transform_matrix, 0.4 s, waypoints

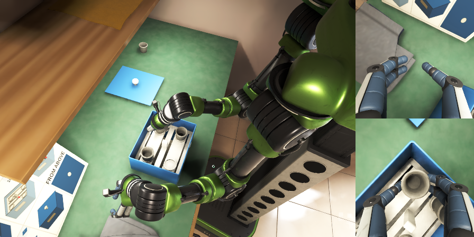R 446 130 92, 23 -33 -92, -54 -83 16, 42, tips 0 -29 145, 12 31 146, -12 28 146. L 398 498 141, 36 31 -88, 64 -77 -1, 30, tips 0 24 145, 12 -23 147, -12 -23 146. Base. Camera 183 618 934, 21 -54 -81, -88 -47 9
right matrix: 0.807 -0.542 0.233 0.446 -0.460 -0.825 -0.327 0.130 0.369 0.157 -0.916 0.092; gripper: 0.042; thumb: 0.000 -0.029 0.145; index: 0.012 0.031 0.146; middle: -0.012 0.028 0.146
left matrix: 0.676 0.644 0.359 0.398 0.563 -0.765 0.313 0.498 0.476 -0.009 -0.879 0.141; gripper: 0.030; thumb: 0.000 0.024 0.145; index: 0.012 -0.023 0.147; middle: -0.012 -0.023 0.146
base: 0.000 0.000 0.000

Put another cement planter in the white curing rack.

right matrix: 0.807 -0.538 0.244 0.446 -0.452 -0.828 -0.332 0.130 0.381 0.158 -0.911 0.081; gripper: 0.027; thumb: 0.000 -0.013 0.141; index: 0.012 0.016 0.144; middle: -0.012 0.015 0.144
left matrix: 0.681 0.640 0.356 0.398 0.558 -0.768 0.314 0.498 0.474 -0.015 -0.880 0.141; gripper: 0.029; thumb: 0.000 0.023 0.146; index: 0.012 -0.022 0.147; middle: -0.012 -0.022 0.146
base: 0.000 0.000 0.001
